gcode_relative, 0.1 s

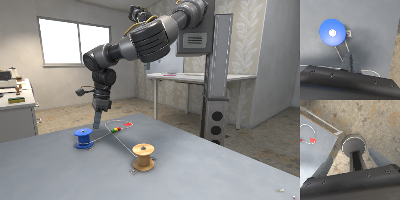R 317 9 1078, 0 0 -100, 0 -100 0, 110. L 467 460 851, 18 13 -97, 55 -83 0, 6. Camera 161 1060 1098, 13 -97 -21, -99 -13 0

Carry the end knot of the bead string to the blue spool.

T2 G91 G1 X-15.3 Y16.2 Z0.1 A0.0 B0.0 C0.0 S0.0
